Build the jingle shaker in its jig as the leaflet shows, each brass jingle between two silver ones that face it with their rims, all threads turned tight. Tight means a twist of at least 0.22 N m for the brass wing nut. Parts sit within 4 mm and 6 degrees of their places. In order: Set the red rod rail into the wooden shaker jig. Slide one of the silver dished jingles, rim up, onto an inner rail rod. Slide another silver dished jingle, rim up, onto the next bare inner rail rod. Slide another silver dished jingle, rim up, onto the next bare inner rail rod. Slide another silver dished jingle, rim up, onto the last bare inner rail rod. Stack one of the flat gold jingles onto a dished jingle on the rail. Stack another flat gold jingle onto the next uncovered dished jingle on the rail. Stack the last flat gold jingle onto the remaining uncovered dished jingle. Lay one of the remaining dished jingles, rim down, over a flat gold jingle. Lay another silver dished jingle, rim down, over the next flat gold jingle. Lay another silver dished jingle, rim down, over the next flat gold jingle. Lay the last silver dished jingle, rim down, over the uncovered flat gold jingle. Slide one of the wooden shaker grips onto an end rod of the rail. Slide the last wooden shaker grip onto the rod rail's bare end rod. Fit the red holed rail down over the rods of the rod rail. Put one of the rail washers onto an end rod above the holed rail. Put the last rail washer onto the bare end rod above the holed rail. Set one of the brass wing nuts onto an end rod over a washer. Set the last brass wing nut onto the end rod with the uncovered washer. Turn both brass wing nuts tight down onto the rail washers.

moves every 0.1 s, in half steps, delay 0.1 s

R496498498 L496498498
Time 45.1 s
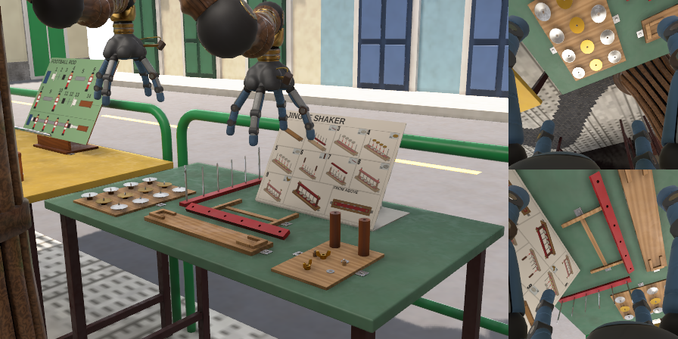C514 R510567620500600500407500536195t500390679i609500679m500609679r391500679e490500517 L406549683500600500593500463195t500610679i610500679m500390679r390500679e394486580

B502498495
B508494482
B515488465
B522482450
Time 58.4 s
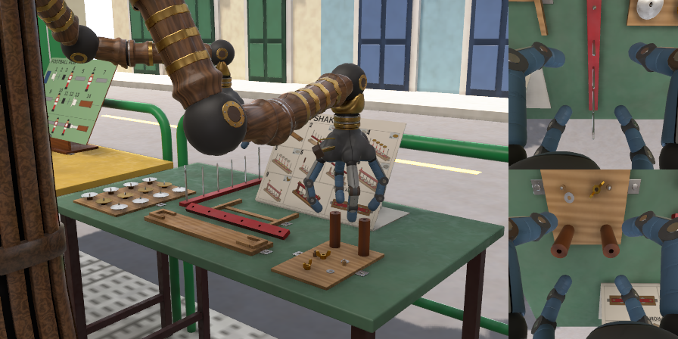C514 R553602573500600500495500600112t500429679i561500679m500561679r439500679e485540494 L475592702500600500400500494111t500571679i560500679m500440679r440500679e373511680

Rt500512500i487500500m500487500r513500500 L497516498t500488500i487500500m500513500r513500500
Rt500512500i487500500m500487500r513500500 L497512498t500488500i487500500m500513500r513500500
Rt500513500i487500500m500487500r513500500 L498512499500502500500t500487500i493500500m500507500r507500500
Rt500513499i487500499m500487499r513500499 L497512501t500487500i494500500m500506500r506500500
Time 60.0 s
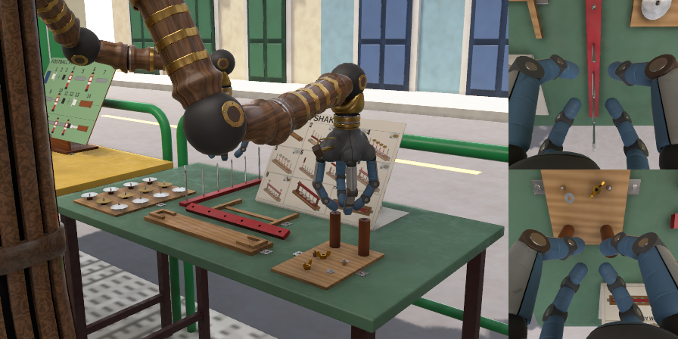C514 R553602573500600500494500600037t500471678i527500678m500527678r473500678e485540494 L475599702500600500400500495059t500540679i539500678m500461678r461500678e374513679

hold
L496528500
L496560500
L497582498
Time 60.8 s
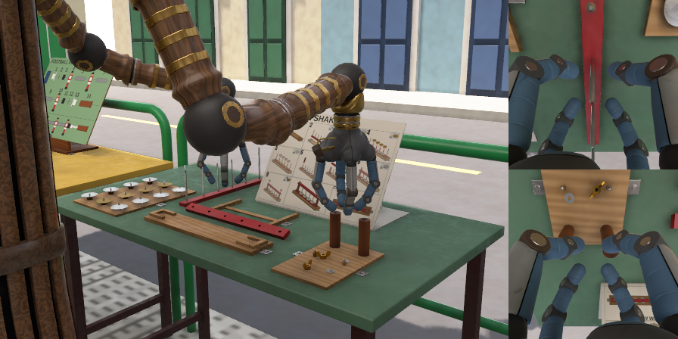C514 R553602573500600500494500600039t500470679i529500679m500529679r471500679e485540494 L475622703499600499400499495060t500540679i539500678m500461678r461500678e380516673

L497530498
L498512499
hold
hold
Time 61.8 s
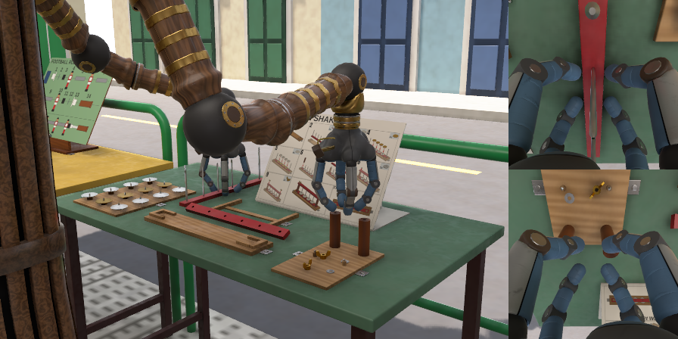C514 R553602573500600500495500600039t500470679i529500679m500529679r471500679e485540494 L475627702500600500400500495047t500533679i534500679m500466679r466500679e383518671

Lt500496497i493501496m500506496r505499496
Lt500492495i488501493m499512493r510499494
Lt500492496i487501494r511499495
hold
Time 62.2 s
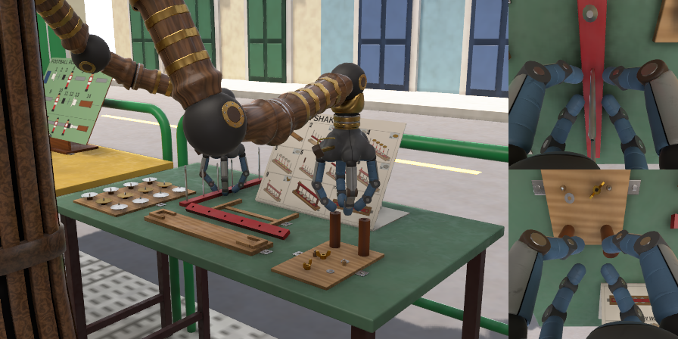C514 R553602573500600500495500600039t500470679i529500679m500529679r471500679e485540494 L475628702499600500400499495040t500530678i530499678m501470677r470501677e383518671

Li490504495r508497496
Lm497509496
hold
Li491506496r508496497
L500496500
L500484500
L498468499501498498500
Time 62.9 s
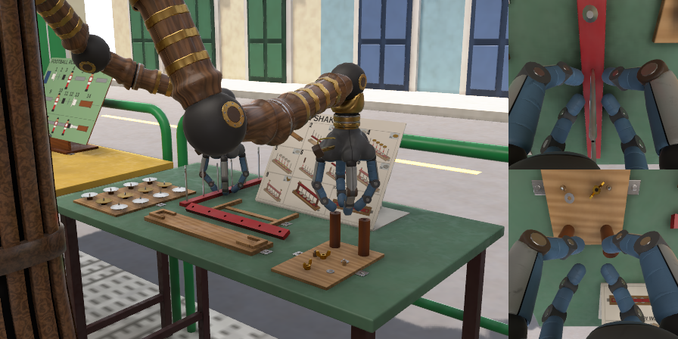C514 R553602573500600500494500600039t500470679i529500679m500529679r471500679e485541494 L475628702499600500400499495039t500529678i529498677m502471677r472502677e383518671

L497454494501496498500t500492496i491507495m496509496r508495496
L496448484500494500500
L493458473500488500500
L494472462500482500500i490508496m495509496r508494496
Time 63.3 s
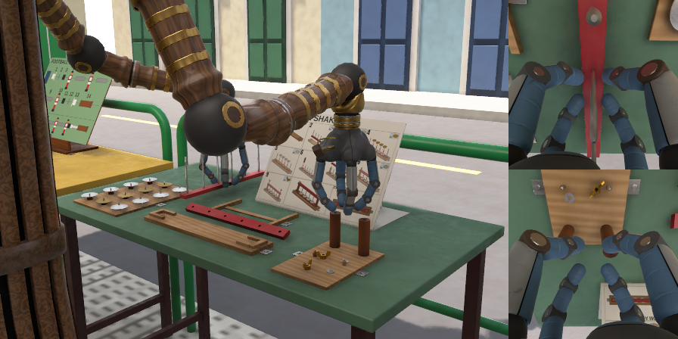C514 R553602573500600500494500600039t500470679i529500679m500529679r471500679e485541494 L475620701500600500400500492039t500529678i529498677m502471677r472502677e379518672

L495484453500478500500
L494488446500474500500e488518484
L490490437500470500500e487522479
L491492428498466499500i490509495m494509496e486528469
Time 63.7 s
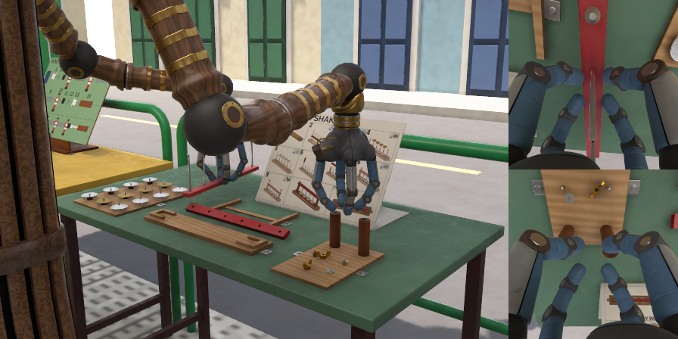C514 R553602573500600500495500600039t500470679i529500679m500529679r471500679e485541494 L474616691500600501403500476039t500529678i529498677m502471677r472501677e374522669

L490494425498464499500e487532463
L490496425499464502500e491532460
L490498425499464502500e493532457
L490498425500464500500e492532454
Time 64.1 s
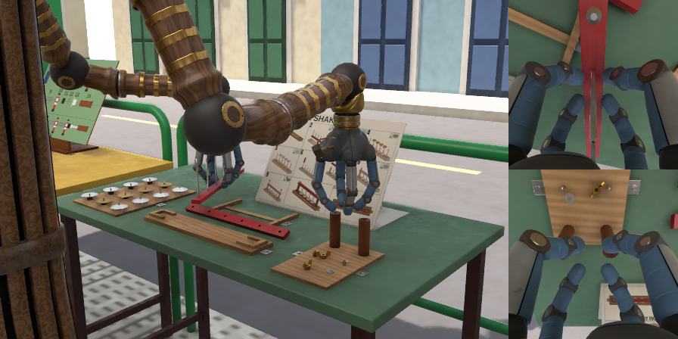C514 R553602573500600500494500600039t500470679i529500679m500529679r471500679e485540494 L472615675500600500413500451039t500529678i529499677m502471677r472501677e369529661

L490498425500464500500m493509496r507493496e491530451
L490498425500464500500e494530450
L488498424500464500500e495530449
L488498424500464500500
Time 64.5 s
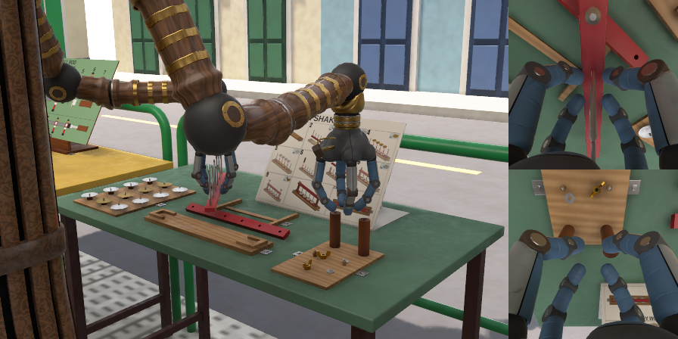C514 R553602573500600500495500600039t500470679i529500679m500529679r471500679e485540494 L471615659500600500430500428039t500529678i529499677m501471677r471501677e367537650

L490498425500464500500
L490498425500464500500
L490498425500464500500
L488498424499466502500e499518442
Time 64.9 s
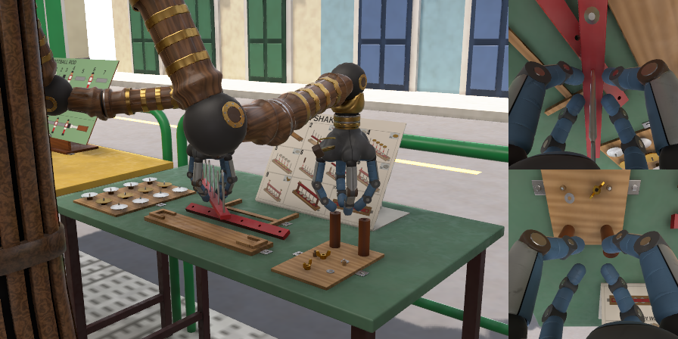C514 R553602573500600500494500600039t500470679i529500679m500529679r471500679e485541494 L469615642501600500453501412039t500529678i529499677m501471677r471501677e365544635

L490498425500466500500e499516442
L490498425500464500500t501492496m492509496r508492497e496516434
R496498500 L488496424500464500500e497516429
L489498427500464500500
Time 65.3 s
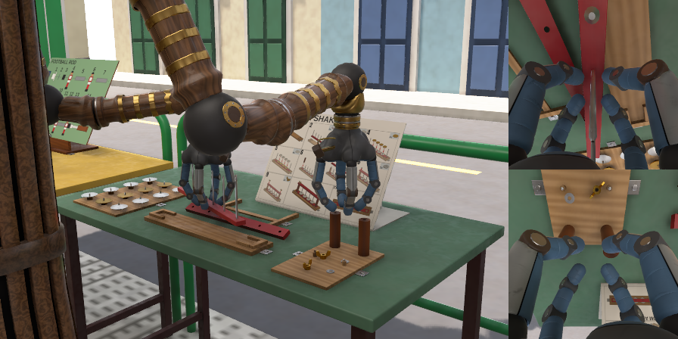C514 R553602573500600500494500600039t500470679i529500679m500529679r471500679e485540494 L468615626500600500478500402039t500529678i529499677m501471677r471501677e363548620

L490502432500468500500e497508436
L489510443500474500500e496504468
L489518466500484500500e496500495
L492520491e498500503
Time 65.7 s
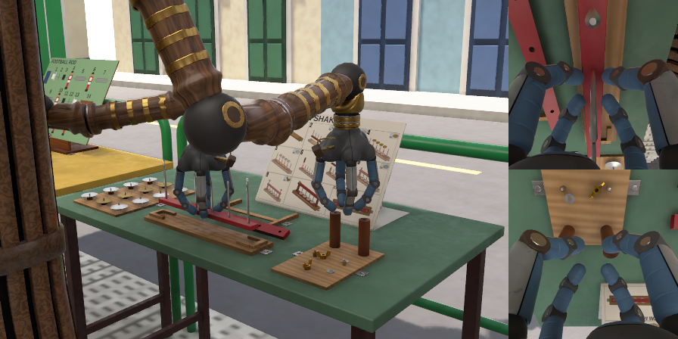C514 R553602573500600500494500600039t500470679i529500679m500529679r471500679e485540494 L467616611500600500503500400039t500529678i529499677m501471677r471501677e362550607

L496512500500500500500e502500501
hold
hold
Lm491509496r508491496
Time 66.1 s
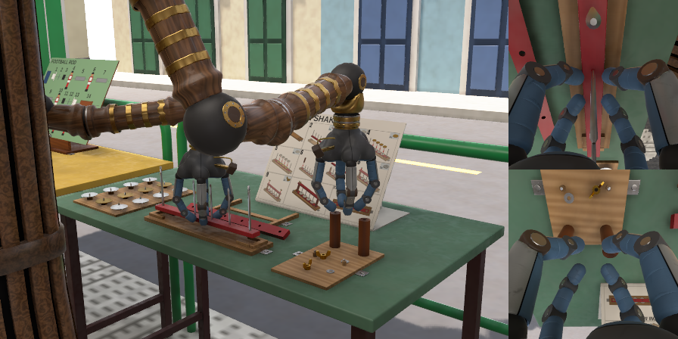C514 R553602573500600500494500600039t500470679i529500679m500529679r471500679e485540494 L467620610500600500505500400039t500529678i529499677m501471677r471501677e362550607

hold
hold
L493496500
hold
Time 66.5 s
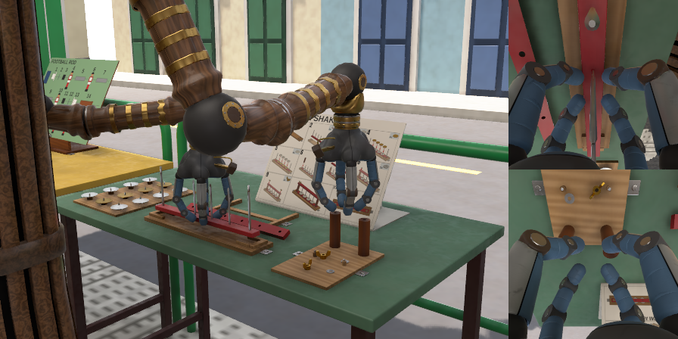C514 R553602573500600500494500600039t500470679i529500679m500529679r471500679e485540494 L467620610500600500505500400039t500529677i529499677m501471677r471501677e362550607

L493498500
hold
L496496500
hold
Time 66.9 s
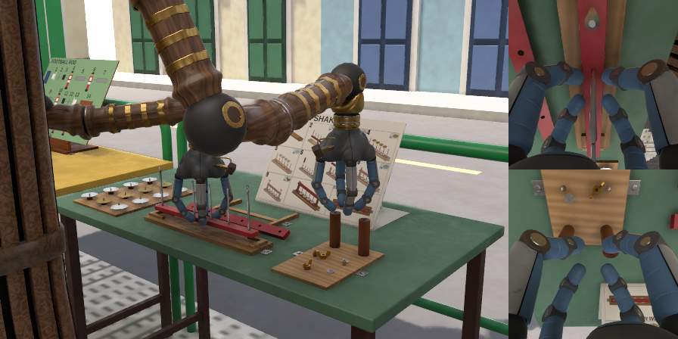C514 R553602573500600500495500600039t500470679i529500679m500529679r471500679e485540494 L466620610500600500505500400039t500529677i529499677m501471677r471501677e362550608

L497500498
L499508497499500497500e501498510
L501514498e501498522
L500512500e502498524
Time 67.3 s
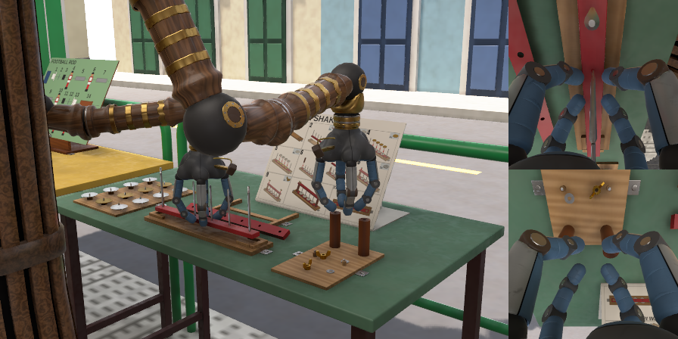C514 R553602573500600500495500600039t500470679i529500679m500529679r471500679e485540494 L467621609500600500505500400039t500529677i529499677m501471677r471501677e362550608

L497510501498500499500e502498517
L496510500e500498507
L494506499
L497504498
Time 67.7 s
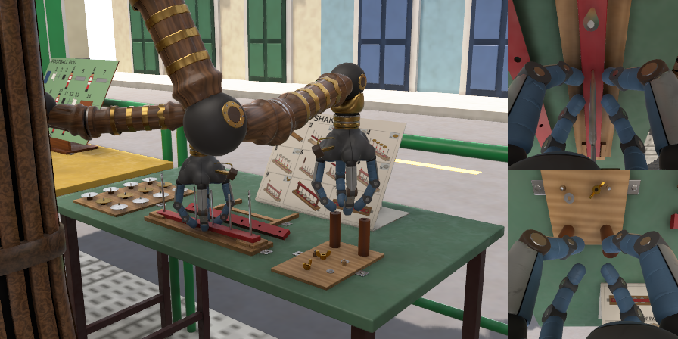C514 R553602573500600500494500600039t500470679i529500679m500529679r471500679e485540494 L467624610501600499505499400039t500529677i529498677m501471677r471501677e362550612

hold
hold
L497498498
hold
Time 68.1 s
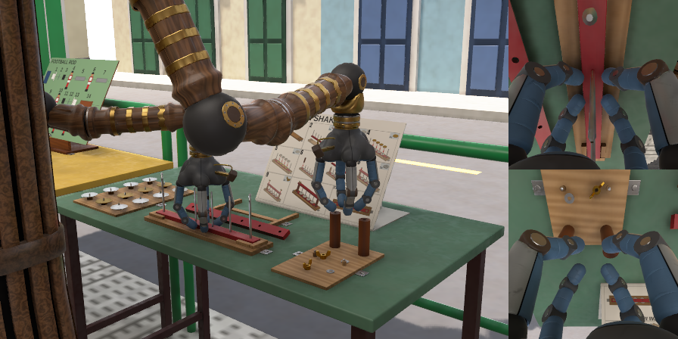C514 R553602573500600500494500600039t500470679i529500679m500529679r471500679e485540494 L467625610501600499505499400039t500529677i529498677m501471677r471501677e362550612

hold
L497500498t500496498i496504498m496505498r504496498
Lt500501500i499500500m500501500r501500500
Li501500500m500499500r499500500
Lt500502500i502501500m499498500r498500500
Lt500502500i502501500m499498500r497499500
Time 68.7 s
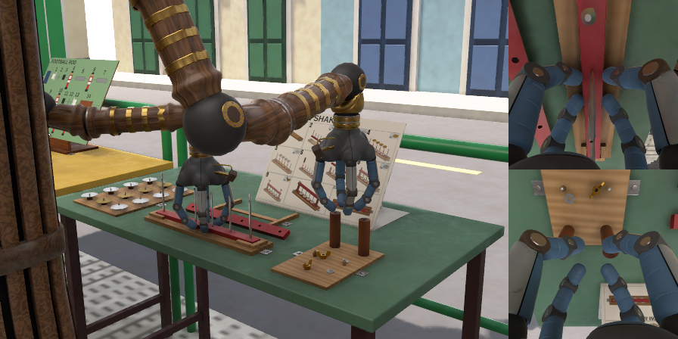C514 R553602573500600500494500600039t500470679i529500679m500529679r471500679e485540494 L467625610501600499505499400041t500531678i530497677m502469677r470501677e362550612

Lt500503500i503501500m499497500r497499500
Lt500507501i507502501m499492501r492499501
Lt500509501i507502501m499491501r491499501
Lt500509501i506502501m498490502r490499502
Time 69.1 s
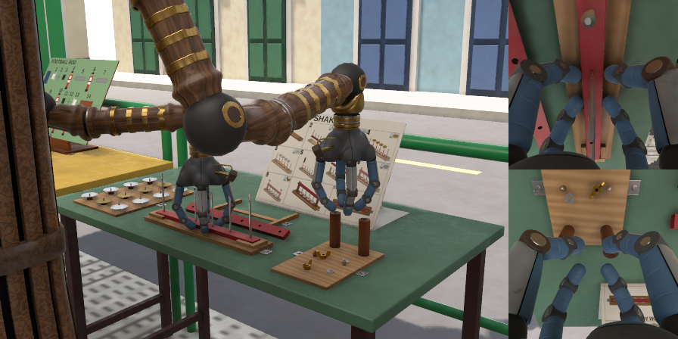C514 R553602573500600500495500600039t500470679i529500679m500529679r471500679e485540494 L467625609501600499505499400051t500536678i535498678m501465677r465500677e362550612

Lt500507501i504501501m499492502r492499502
Lt500503501i503501501
Lt500496499i495501498m500503499r503500499
L496492500t500488496i484500494m500515495r515500495
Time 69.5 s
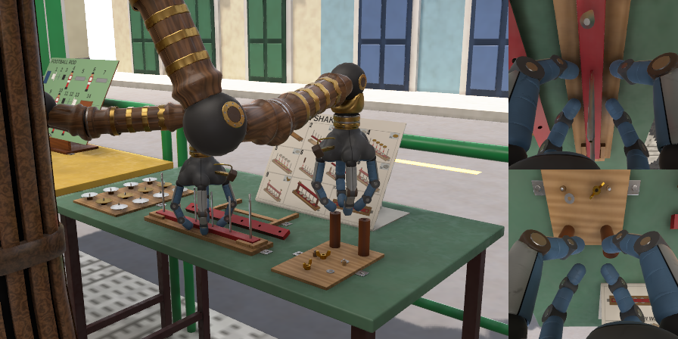C514 R553602573500600500495500600039t500470679i529500679m500529679r471500679e485540494 L467624609501600499505499400064t500543679i539500679m500459678r460500678e362550612

L496474500t500481492i474500488m500526489r526500489
L496458502t500485494i478500490m500522490r522500490
L494452503t500509505i515501506m500487506r487500506
L484440512500506500500t500515507i523500510r479500510
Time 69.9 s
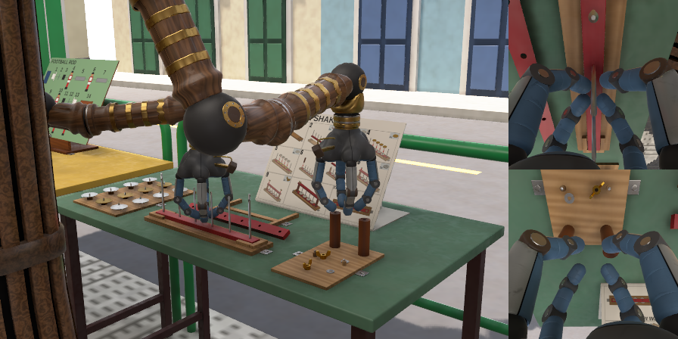C514 R553602573500600500494500600039t500470679i529500679m500529679r471500679e485540494 L467618609501600499505499400023t500525672i516500669m500482669r483500669e362550612

L473422524500514500500t500512505m500481508r481500508e487494548
L459412536500522500500
L448414546499530502500
L438424557499534502500
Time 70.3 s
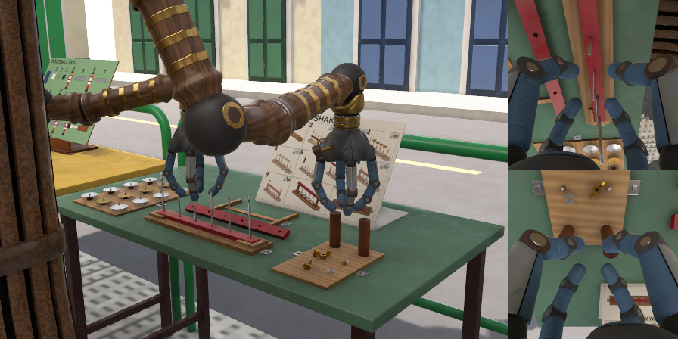C514 R553602573500600500495500600039t500470679i529500679m500529679r471500679e485541494 L461601615502600499493500400059t500539679i539500679m500461679r461500679e358548622

L431440564501540503500
L424460569501546503500
L419478573499548502500
L417492577499548502500
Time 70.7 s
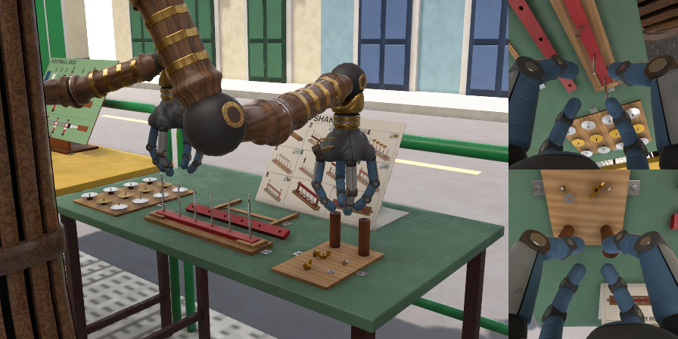C514 R553602573500600500494500600039t500470679i529500679m500529679r471500679e485541494 L446590629501600500462500408059t500540679i539500679m500461679r461500679e346542642

L416502579499548502500
L416510579499550502500
L417516577499550502500
L418520575499548502500
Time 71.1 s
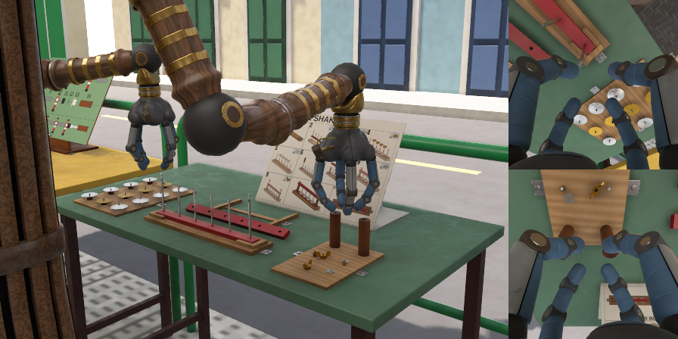C514 R553602573500600500494500600039t500470679i529500679m500529679r471500679e485541494 L428591646501600500431501428059t500540679i539500679m500460679r461500679e327528660

L419524573499546502500
L421528574500546500500
L422530573500546500500
L422530573502546501500
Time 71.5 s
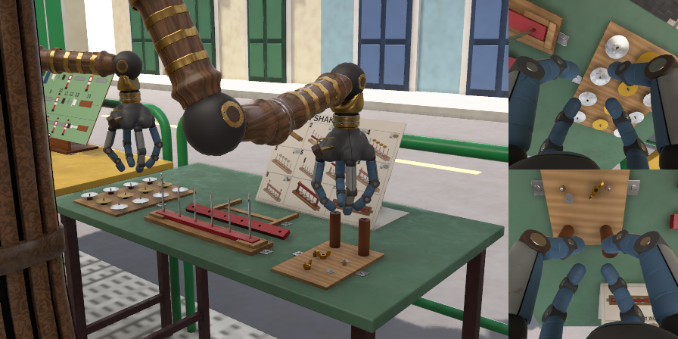C514 R553602573500600500494500600039t500470679i529500679m500529679r471500679e485541494 L411597662501600500410500457059t500540679i539500679m500460679r461500679e310511672

L423528571500546500500
L431524564500540500500
L446520550500532500500
L464512530500520500500
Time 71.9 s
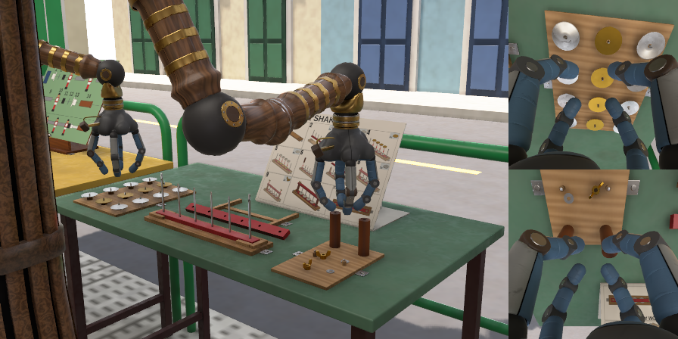C514 R552602573500600500494500600039t500470679i529500679m500529679r471500679e485541494 L395604677500600500401500488059t500540679i539500679m500460679r461500679e299495678

L484504512502508501500
hold
hold
L499498497500500500500
